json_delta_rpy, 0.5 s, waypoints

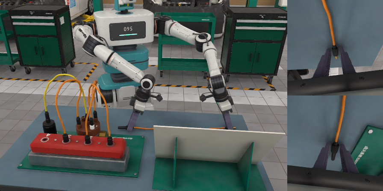R 486 -83 18, -10 -33 -94, 96 -28 0, 30. L 628 390 19, 9 33 -94, -96 27 0, 26. Base. Camera 1558 -322 759, -85 25 -46, 28 96 -1

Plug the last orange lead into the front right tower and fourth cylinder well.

{"right": {"position": {"x": -0.1, "y": -0.2, "z": -5.5}, "rotation": {"roll": 0.0, "pitch": -0.1, "yaw": 0.0}}, "left": {"position": {"x": -0.4, "y": 0.2, "z": -5.3}, "rotation": {"roll": 0.0, "pitch": -0.2, "yaw": -0.2}}, "base": {"forward": 0.0, "left": -0.1, "turn_left": 0.0}}
